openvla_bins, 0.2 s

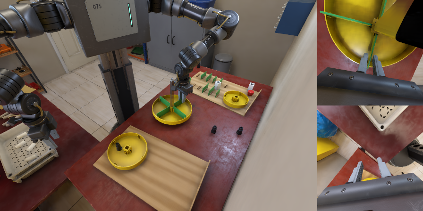R -429 147 653, 5 74 68, -29 -64 72, 42. L 138 -36 943, 5 74 67, -62 -51 60, 16. Base. Camera 679, -5 -73 -68

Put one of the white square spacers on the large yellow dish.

128 128 128 128 128 128 97 128 124 125 128 128 128 36 128 128 128
